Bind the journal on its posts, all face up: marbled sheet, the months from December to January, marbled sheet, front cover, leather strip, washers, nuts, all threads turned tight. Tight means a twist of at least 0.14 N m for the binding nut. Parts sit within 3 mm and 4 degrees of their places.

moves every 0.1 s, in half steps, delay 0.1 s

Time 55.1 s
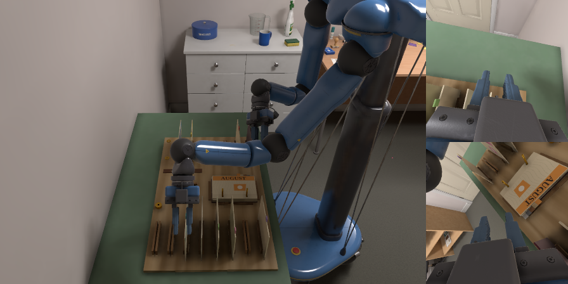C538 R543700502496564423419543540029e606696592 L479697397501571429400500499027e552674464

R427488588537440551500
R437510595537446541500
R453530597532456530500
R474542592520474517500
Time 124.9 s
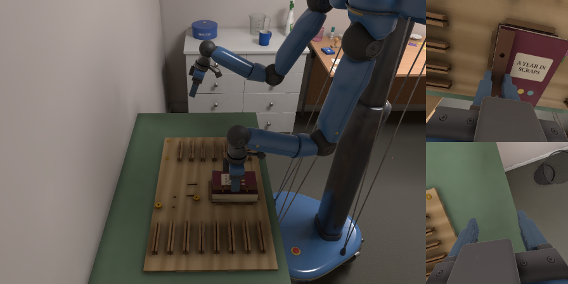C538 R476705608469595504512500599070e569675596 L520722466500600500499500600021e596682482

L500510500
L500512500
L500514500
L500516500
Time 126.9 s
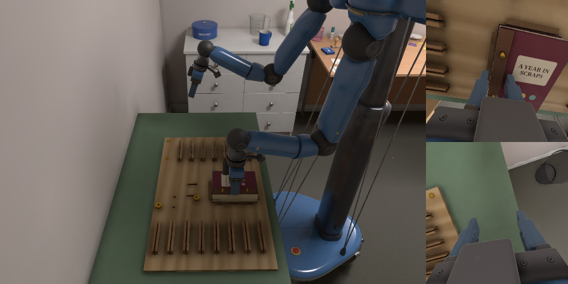C538 R475704605471596503510500599060e566674596 L520724465499600500498500600031e597682482

R446474400500484483500 L475442411493478520500
R442474395501482481500 L473442397492474519500
R442472392501482481500 L474438395493472517500
R446470393498482482500 L477434398494472515500
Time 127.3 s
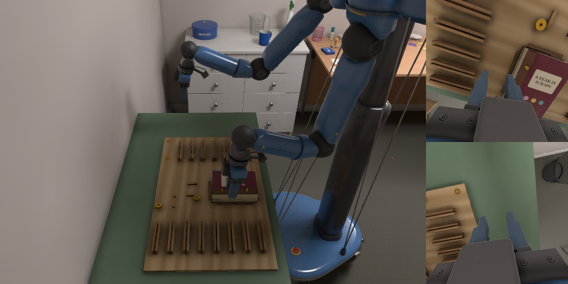C538 R463699584484599501498498600034e549663588 L515711448486599494483504598031e593682478

R451470399499482484500 L477436398491474516500
R458472411500484486500 L477440401490474517500
R470478432500488490500 L477440398491474520500
R482484456499492494500 L476438395492472521539
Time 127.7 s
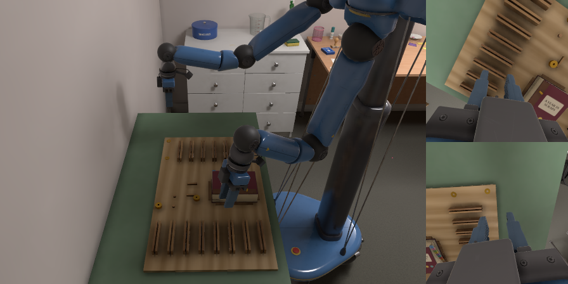C538 R452693562497600500485499599034e531643577 L509697425476596484462506592031e584679470

R493492478 L478438396492472521500
L480436397491474520500
L482438401491476520500
L483444410492478519500
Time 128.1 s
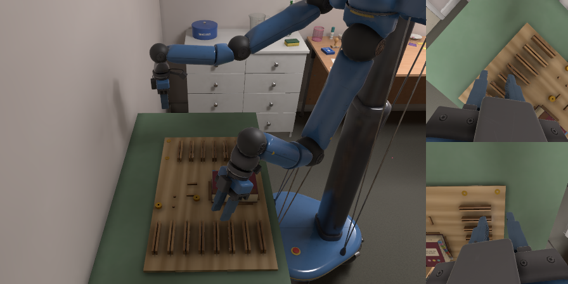C538 R449691555500600500481500598034e527634574 L504684401465590473443503582041e577674460

L487458432494482513500
L491474457494488508500
L495486479
L498496496499498502500
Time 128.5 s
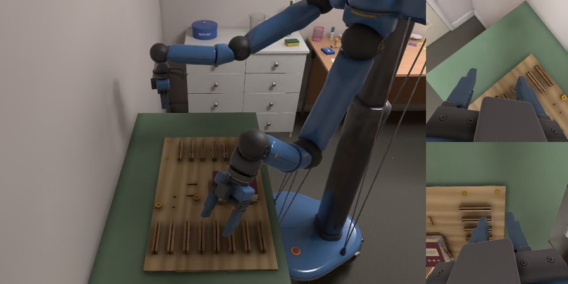C538 R449691555500600500481500598034e527635574 L501674386461584463432500574070e573670452

L500500503
hold
R500500500
hold
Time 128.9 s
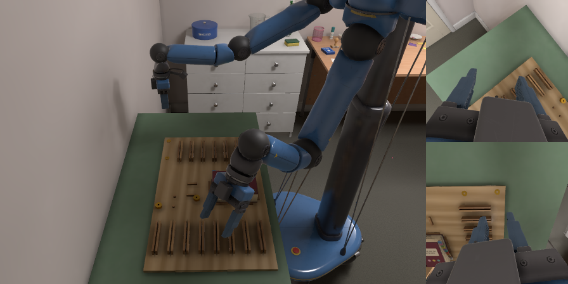C538 R449691555500600500481500598034e527635574 L501674385460584463432500573070e573670452

R500502500 L500502500
R500510500e500508500 L500510500e500510500
R502522501e500522500 L502522501e500524500
R500532500e500534500 L502534501e500536500
R500542500e500540500 L500542500e502542501
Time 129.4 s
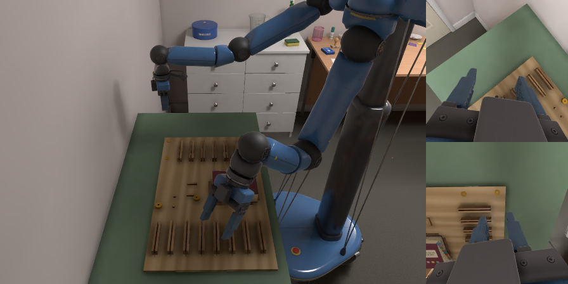C538 R449694555500600500481500598034e527637574 L501677385460584463432500573070e573672452

R500550500e500540500 L500550500e503544502
R500546500e500538500 L500544500e502542501
R500538500e500538500 L500538500e500540500
R500538500e500538500 L500536500e498538499
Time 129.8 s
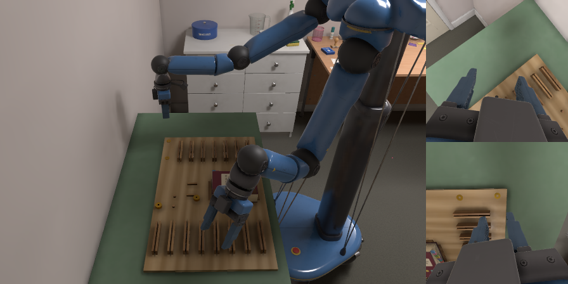C538 R449704555500600500481500598034e527646574 L501687385460584463432500573070e573682453

R502540501e500538500 L500538500e500540500
R502536501e500538500 L500536500e500538500
R500534500e500538500 L500534500e500538497
R500538500e500538500 L502538501e501540498
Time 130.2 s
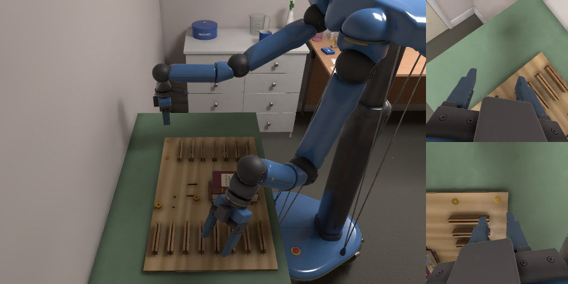C538 R449713556500600500481500598034e527654574 L501696385460584463432500573070e573690453

R500540500e500538500 L502540501e500540500
R500536500e500538500 L500538500e500538497
R500534500e500540500 L500536500e500538497
R500538500e500540500 L500538500e501540498
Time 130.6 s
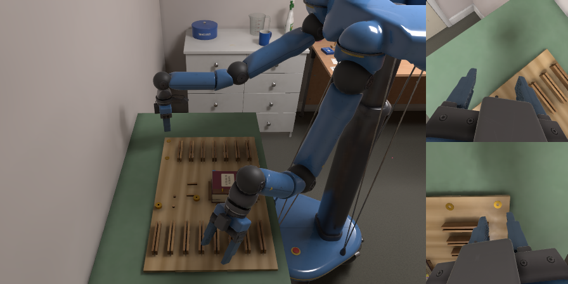C538 R449721556500600500481500598034e527663574 L501704385460584463432500573070e573699453

R502540501e500540500 L501540498e500540500
R502534501e500538500 L500534500e500538497
R500522500e500536500 L502520501e496532495
R500508500e498520499 L502506501e496518495
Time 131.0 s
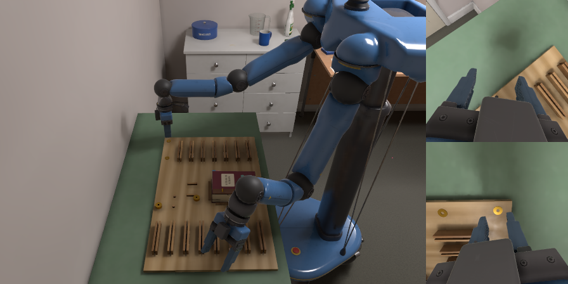C538 R449730556500600500481500598034e527672574 L501713385460584463432500573070e573708452

hold
hold
R503502500
L500502500
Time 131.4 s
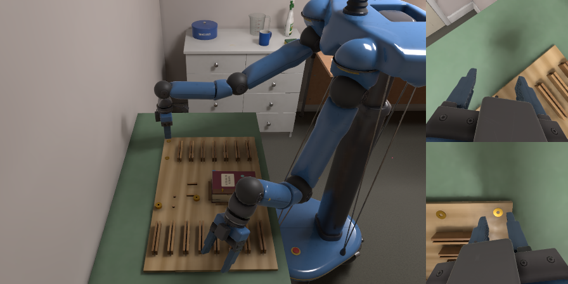C538 R449730556500600500481500598034e527674574 L501714385460584463432500573070e573710452

R500502500
R500512503
R502526504
R500534503
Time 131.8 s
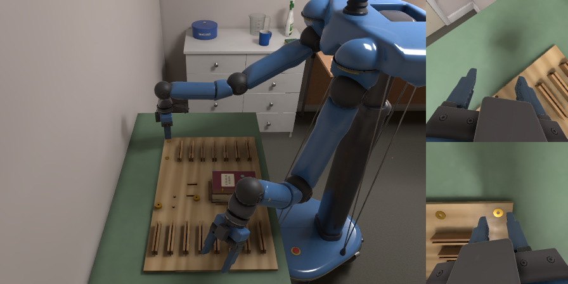C538 R449732556500600500481500598034e527675574 L501714385460584463432500573070e573710452

R499532502
R500526500
R500520500500500500500
R500512500
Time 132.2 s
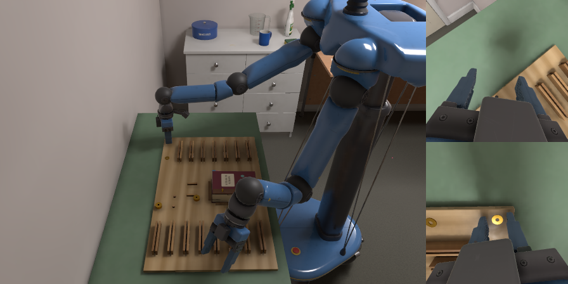C538 R449739556500600500481500598034e527675574 L501714385460584463432500573070e573710452

hold
R500508500
hold
R500508500500500500466
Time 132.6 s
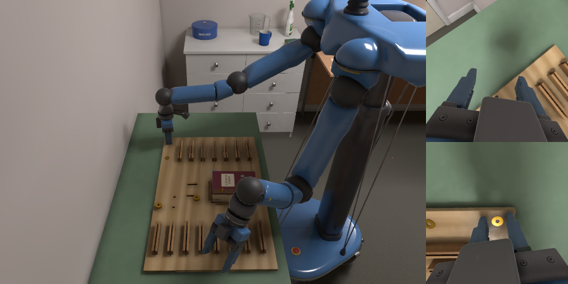C538 R449739556500600500481500598034e527674574 L501714385460584463432500573070e573710452

hold
hold
hold
hold
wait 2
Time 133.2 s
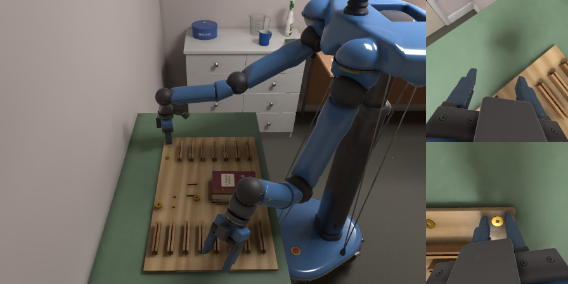C538 R449739556500600500481500598022e527674574 L501714385460584463432500573070e573710452

hold
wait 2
R500494500
R500478500
R500460500
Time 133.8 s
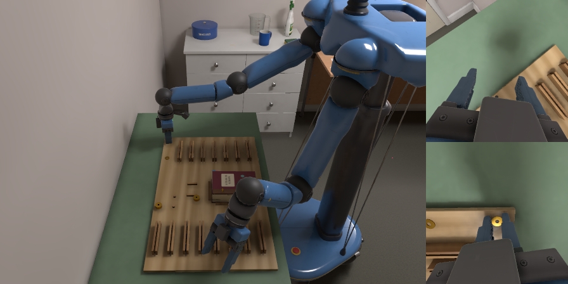C538 R449739556500600500481500598019e527674574 L501714385460584463432500573070e573710452

R502454501
R503470500
hold
R500500500
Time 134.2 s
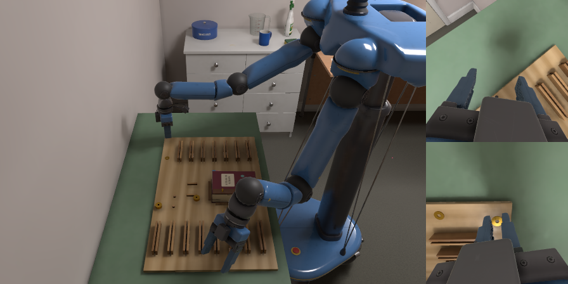C538 R449731556500600500481500598019e527675574 L501714385460584463432500573070e573710452

hold
R501498498
R509496484500496500500
R521496463501492498500
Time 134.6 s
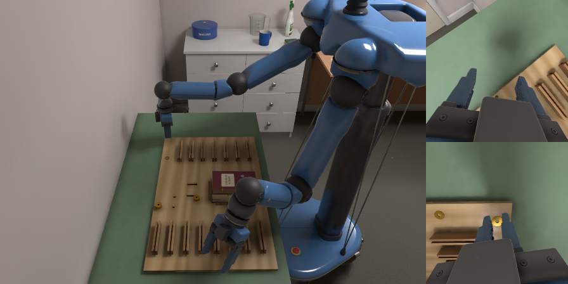C538 R449731556500600500481500598019e527675574 L501714385460584463432500573070e573710452

R537492433500486497500
R553488408500482497500
R562486392500478497500
R567486388500476497500
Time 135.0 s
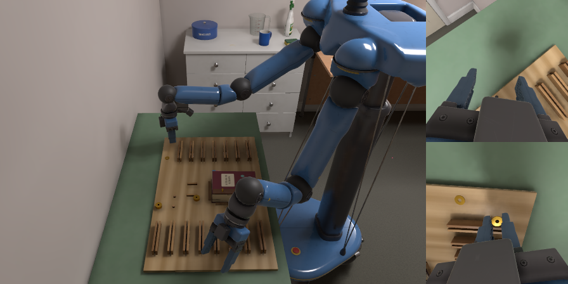C538 R457729542501600500471500596019e532679567 L501714385460584463432500573070e573710452

R568484387500476497500
R570484388500476497500
R569484389498476499500
R570484391497476500500
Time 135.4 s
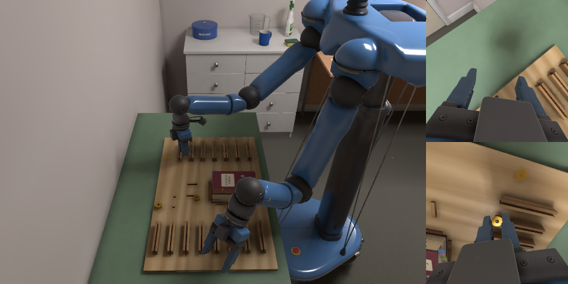C538 R472726517503600501454501589019e539682555 L501714385460584463432500573070e573710452

R572482392498476499500
R574482393498476499500
R575480394497476500500
R579480396497476500500
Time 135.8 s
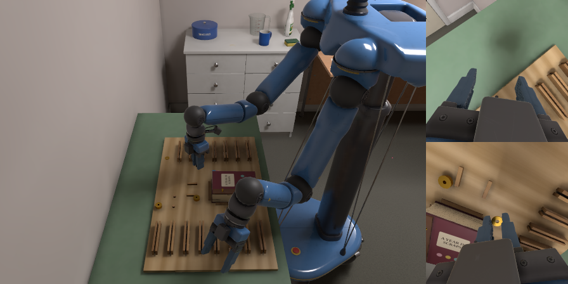C538 R488722493503600500438502579019e546680543 L501714385460584463432500573070e573710452

R578480401499478502500
R571480411499480504500
R554486435500484503500
R533490460500490503500
